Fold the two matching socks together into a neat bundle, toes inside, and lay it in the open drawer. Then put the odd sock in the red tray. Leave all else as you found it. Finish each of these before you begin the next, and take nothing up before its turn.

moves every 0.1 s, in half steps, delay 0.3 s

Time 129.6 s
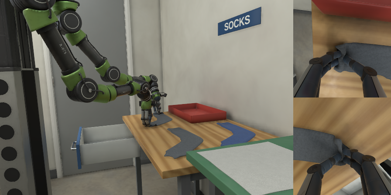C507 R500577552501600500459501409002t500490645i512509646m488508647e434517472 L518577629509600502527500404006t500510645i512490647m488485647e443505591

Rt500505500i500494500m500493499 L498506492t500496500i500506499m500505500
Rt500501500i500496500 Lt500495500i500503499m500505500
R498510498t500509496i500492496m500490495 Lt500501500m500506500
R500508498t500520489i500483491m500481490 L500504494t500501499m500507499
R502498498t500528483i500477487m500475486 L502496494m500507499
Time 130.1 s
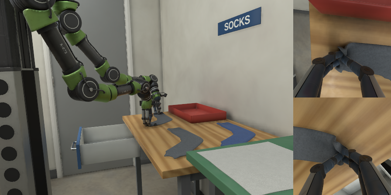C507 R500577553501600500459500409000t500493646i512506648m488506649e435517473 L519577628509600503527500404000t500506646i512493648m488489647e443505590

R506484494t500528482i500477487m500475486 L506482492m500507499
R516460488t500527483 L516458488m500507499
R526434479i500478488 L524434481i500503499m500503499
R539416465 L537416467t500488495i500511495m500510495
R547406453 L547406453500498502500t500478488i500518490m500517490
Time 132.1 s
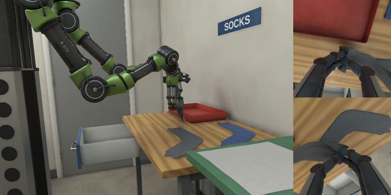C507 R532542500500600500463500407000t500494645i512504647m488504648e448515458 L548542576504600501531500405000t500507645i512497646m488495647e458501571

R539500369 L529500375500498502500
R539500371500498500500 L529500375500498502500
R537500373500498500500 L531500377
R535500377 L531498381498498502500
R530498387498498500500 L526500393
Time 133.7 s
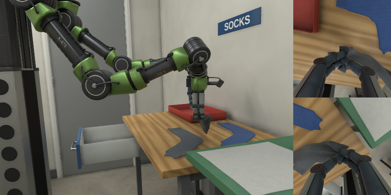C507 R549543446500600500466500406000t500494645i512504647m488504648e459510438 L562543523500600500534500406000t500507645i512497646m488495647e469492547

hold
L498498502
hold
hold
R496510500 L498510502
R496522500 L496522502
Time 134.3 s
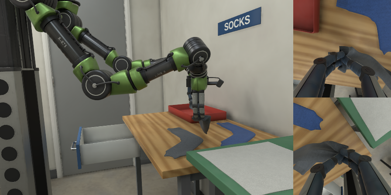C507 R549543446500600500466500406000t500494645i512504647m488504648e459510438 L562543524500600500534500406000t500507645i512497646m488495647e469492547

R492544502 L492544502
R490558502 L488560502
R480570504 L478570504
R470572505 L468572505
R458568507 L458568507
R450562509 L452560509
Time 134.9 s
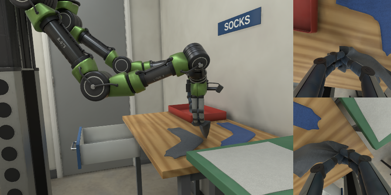C507 R548549446500600500466500406000t500494645i512504647m488504648e458511438 L561549524500600500534500406000t500507645i512497646m488495647e468493547

R444554509 L444554509
R442548509 L440550511
R442544509 L440544511
R444540509 L442540511
R448534509 L448534509
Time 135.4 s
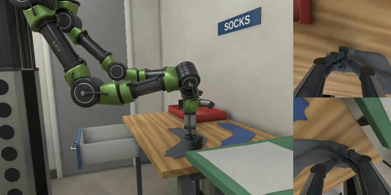C507 R540563448500600500466500406000t500495645i512504647m488504648e448517439 L553563525500600500534500406000t500507645i512497646m488495647e460501548

R454528507 L454530507
R466520505 L466522505
R476514503 L476514503
R486506502 L486506502
R492502502
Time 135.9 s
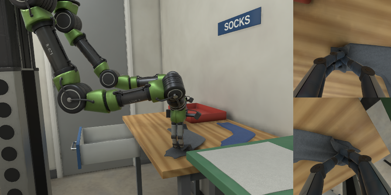C507 R528572449500600500466500406000t500495645i512504647m488504648e435522441 L541573527501600500534500406000t500507645i512497646m488495647e448511550

hold
hold
R496498496t500526484 L496498506t500476485i500520488m500521488
R494498492t500516490i500489493m500487492 L494498510t500486491i500510493m500511493
R492498484t500494498i500508499m500507498 L492496518t500505499i500491499m500493499
R490496480t500479501i500516500m500520500 L490494522t500519501i500484500m500480500
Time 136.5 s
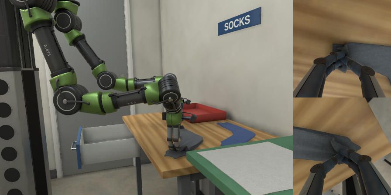C507 R526574450500600500466500406000t500495645i512504647m488504648e433522441 L539574527500600500534500406000t500507645i512497646m488495647e446512550

R490490480500508500500t500479502i500523501m500522500 L487488528t500523502i500476501m500478501
R490484484500516500500t500482501m500518500 L485480532
R490474490500528500500t500492500i500510500m500508500 L481466538t500507500i500489500m500493500
R492468498500536500500t500497500i500503500 L479456540
R492468502500536500500 L479458534i500499500
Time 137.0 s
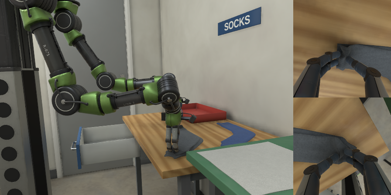C507 R524573446500600500464500407028t500476646i512521647m488522647e432523440 L537573531501600500534500406030t500525645i512479646m488477647e444513552

R494474504500530500500 L483464526
R496482502500520500500 L490478516
hold
hold
hold
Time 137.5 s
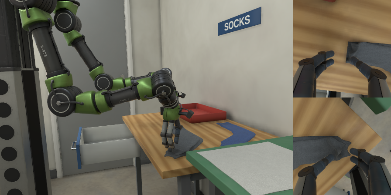C507 R523567446500600500444500417039t500471646i512527647m488527647e428524441 L534565538501600500534499406039t500528645i512473646m488473646e441515554

hold
hold
R498508502
R500520502
R504536506
R506544506
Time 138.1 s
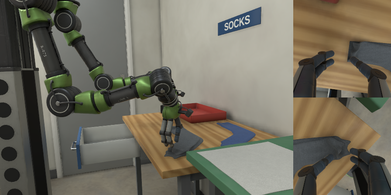C507 R523567446500600500441500419039t500471646i512527647m488527647e428524441 L533565539500600500534500406039t500528645i512472646m488473646e441515554

R504544506
R502534504
R500522502
R498514502
hold
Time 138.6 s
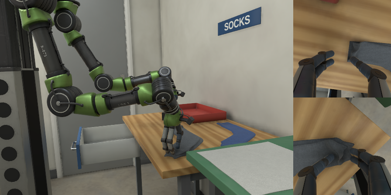C507 R524575447499600500441500419039t500471646i512527647m488527647e428524441 L533565539500600500534500406039t500528645i512472646m488473646e441515554

hold
hold
R500504502t500504500i500496500m500495500
R502504506i500495500
R502504508t500504500i500495500m500494500
R502504506t500504501i500495500m500494500
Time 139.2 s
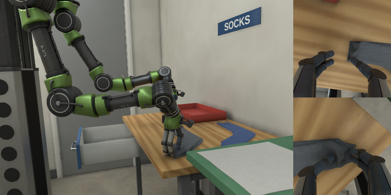C507 R524577447500600500441500419038t500472645i512527647m488527647e428524441 L533565539500600500534500406039t500528645i512472646m488473646e441515554

R502504506t500504501i500495500m500494500
R502504506t500504501i500495500m500494500
R502504506t500504500i500495500m500494500
R502504506t500504500i500495500m500494500
R502504506t500504501i500495500m500494500
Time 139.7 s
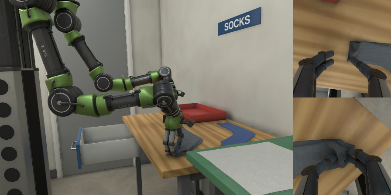C507 R525577448500600500441500419024t500479645i512520647m488519647e429523441 L533565539500600500534500406039t500528645i512472646m488473646e441515554

R502504506t500504501i500495500m500494500
R502504506t500504501i500494500m500494500
R502504506t500505500i500494500m500494499
R502504506t500505500i500494500m500493499
R502504506t500505500i500494499m500493499
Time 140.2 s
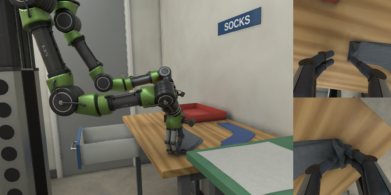C507 R526577450500600500441500419009t500486645i512513647m488511647e430523441 L533565539500600500534500406039t500528645i512472646m488473646e441515554

Rt500499500i500493499m500493499
Rt500499500i500493499m500495499
Ri500493499m500497498
Rt500506498i500495497m500493497
Rt500516493i500488493m500485493
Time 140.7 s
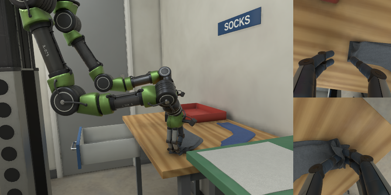C507 R527577451500600500441500419000t500491646i512508647m488507648e431523442 L533564539500600500534500406039t500528645i512472646m488473646e441515554

R498504502t500524487i500481489m500478489
R498494502500496500500t500526484i500479488m500477487
R500482506500494500500
R504458516500488500500t500525485
R507438528500482500500
R513422548500476500500
R519418568500472500500
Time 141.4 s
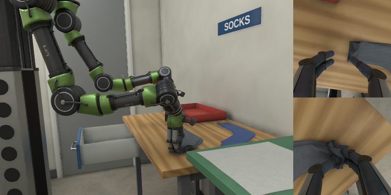C507 R527575452500600500443500418000t500491644i512504646m488505647e431523442 L533565539500600500534500406039t500528645i512472646m488473646e441515554

R526424587500472500500
R530436601500472500500
R534454609500472500500
R534470615500472500500
R535490619500472500500
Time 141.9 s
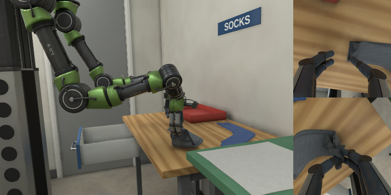C507 R531561462500600500457500410000t500491644i512504646m488504647e438521444 L533564539500600500534500406039t500528645i512472646m488473646e441515554

R534508617502472500500
R532532611502470500500
R528550599502470500500
R522564578502470498500
R517566556502474498500
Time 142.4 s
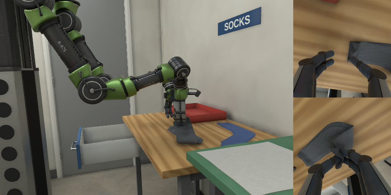C507 R539557489500600499479499402000t500491644i512504646m488504647e453513454 L533565539500600500534500406039t500528645i512472646m488473646e441515554

R509558534502480498500
R504542518500486498500
R500522508
R498508502
hold
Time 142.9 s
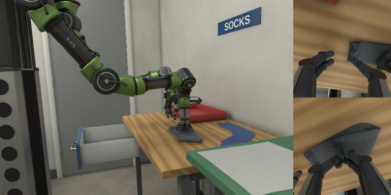C507 R544569503500600500497500400000t500492644i512504646m488504647e460508460 L533565539500600500534500406039t500528645i512472646m488473646e441515554

R498500498502500500500
hold
hold
R498498500
hold
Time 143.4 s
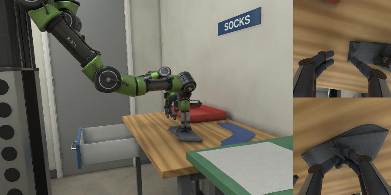C507 R544572504500600500500500400000t500492644i512504646m488504647e461507460 L533565539500600500534500406039t500528645i512472646m488473646e441515554

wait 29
Ri500480489m500478488
Rt500517490i500488493m500486492
Rt500499498i500505498m500504498
Rt500485501i500518500m500518500
Rt500482502i500521501m500521500
Rt500484502m500518501
Rt500493500i500508500m500508500
Rt500498500i500502500
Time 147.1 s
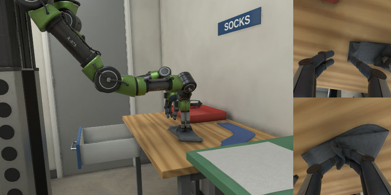C507 R544572504500600500500500400004t500488643i512510645m488509646e461507460 L533565539500600500534500406039t500528645i512472646m488473646e441515554

hold
R498494498
R498488496 L498500498
R498464486 L502506482
R499442474 L507514464
R503434448500498500500 L513532446
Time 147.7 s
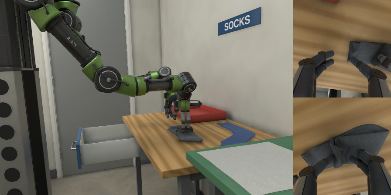C507 R544571504500600500500500400035t500474645i512525646m488525646e461507460 L533565539500600500534500406039t500528645i512472646m488473646e441515554

R510442420500496500500 L513546440
R516458392500492502500 L511554454
R521470374498492502500 L505550474500500500500
R523478366498490500500 L500538492
R523480364498492500500 L498524498
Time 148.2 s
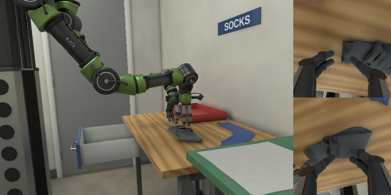C507 R545561494501600501501500400035t500474645i512525646m488525646e461508455 L536571530500600500534500406039t500528645i512473646m488473646e443514551

R523482364500490500500
R523482364500492500500 L496504500
R523482364500490500500 Lt500500501
R523482368498492500500
R520482386498492500500 Lt500501501
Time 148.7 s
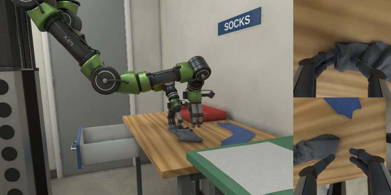C507 R550556466500600500508500400035t500474645i512525646m488525646e466506444 L536577528500600500534500406038t500528645i512473646m488473646e444513550

R514486410
R507492446
R503494474500498500500 Lt500502501
hold
hold
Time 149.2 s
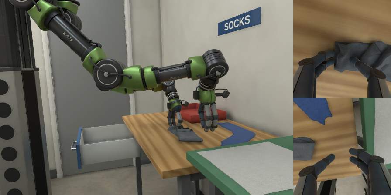C507 R555553441500600500514500401035t500474645i512525646m488525646e471500434 L536577528500600499534499406037t500527645i512473646m488473646e444513550

Lt500502501
Lt500498500i500503500m500503500
L498504498t500495500i500504500m500505500
L500504494i500504500
L500504492t500495500i500504500m500505500
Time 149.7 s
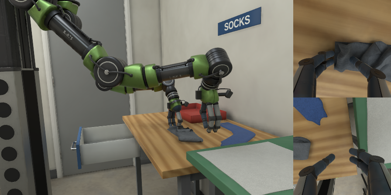C507 R555553439500600500514500401035t500474645i512525646m488525646e472500434 L536577528500600499534499406037t500527646i512473646m488473646e444513550

L500504494t500495500i500504500m500505500
L500504494t500496500i500504500m500505500
L500504494t500496500i500504500m500505500
L500504494t500496500i500504500m500505500
L498504496t500497501i500504500m500505500
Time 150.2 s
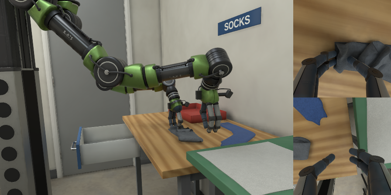C507 R555553439500600500514500401035t500474645i512525646m488525646e472500434 L537577526500600499534499406023t500520645i512479646m488481646e445513550

L498504496t500497501i500505500m500505500
L498504496t500497501i500505500m500505500
L500504494t500496500i500505500m500505500
L500504494t500496500i500505500m500505500
L500504494t500496501i500505500m500505500
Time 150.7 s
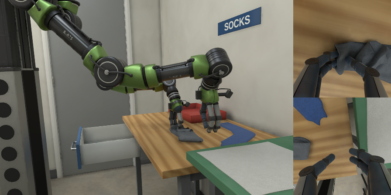C507 R555553439500600500514500401035t500474645i512525646m488525646e472500434 L538577525500600500534499406012t500515645i512484647m488487647e445513549

L498504494t500497501i500505500m500505500
L498504496t500496501i500506500m500506500
Lt500495500i500507499m500507499
Lt500500499i500508499m500504498
L498506500t500495497i500507497m500508496
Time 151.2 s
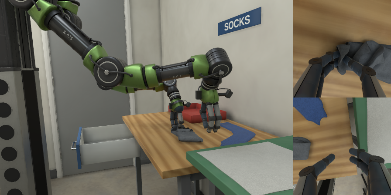C507 R555553439500600500514500401035t500474645i512525646m488525646e472500434 L538577523500600500534500406002t500509645i512489647m488491648e446512548

Lt500484492i500515493m500516492
L498504500t500475487i500521489m500523489
L498496500t500472484i500523488m500525487
L498484498
L500460490500502500500t500474484
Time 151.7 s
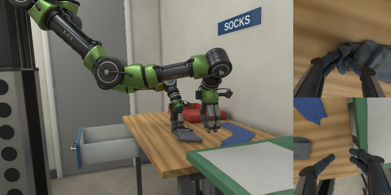C507 R555553439500600500514500401035t500474645i512525646m488525646e472500434 L538577523500600500534500406000t500507645i512492647m488493647e446512548

L504434480
L511414462500504500500
L517408446500504500500
L524418424500506500500
L528436411500506500500
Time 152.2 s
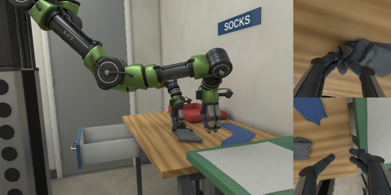C507 R555553439500600500514500401035t500474645i512525646m488525646e472500434 L539568520500600500533500406000t500507645i512492647m488493647e447511547

L530470403500506500500
L532502403500506500500
L526534419500506500500
L519552438500506500500
L509554464
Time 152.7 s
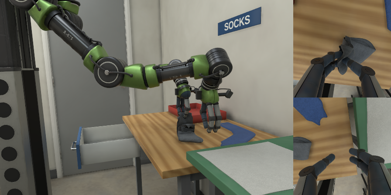C507 R555553439500600500514500401035t500474645i512525646m488525646e472500434 L546557502500600500529500404000t500507645i512492647m488493647e456504539

L504542482498502498500
L500524494498502498500
hold
hold
hold
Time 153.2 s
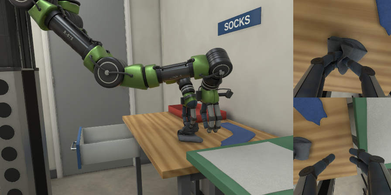C507 R555553439500600500514500401035t500474645i512525646m488525646e472500434 L549566493500600500527501404000t500507645i512492647m488493647e461498534

Rt500496500i500504500m500504500 L498500498
R498498502t500488500i500512500m500512500 L500500492t500483490i500514492m500516491
Rt500480500i500520500m500520500 L502500482t500501497i500498497m500498497
Rt500475500i500525500m500525500 L504500478496496498500t500517500i500485499m500484499
Rt500473500i500527500m500527500 L508498478490488496500t500520501i500483500m500482500
Rt500476500i500525500m500525500 L510498482484480492500t500518502i500484501m500483501
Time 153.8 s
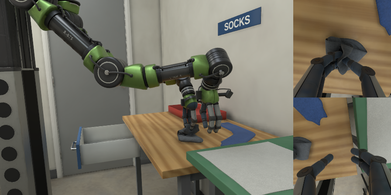C507 R555553439500600500514500401049t500466646i512532647m488532647e472500434 L549567492500600500526500403000t500507645i512492647m488493647e462497534

Rt500480500i500517500m500517500 L512496488478472488500t500507501i500493501m500492500
Ri500512500m500512500 L512496490474468485500m500498500
Rt500493499i500507499m500507499 L514496488472466485500t500499500
L516498480472466487500
L519500470474468487500
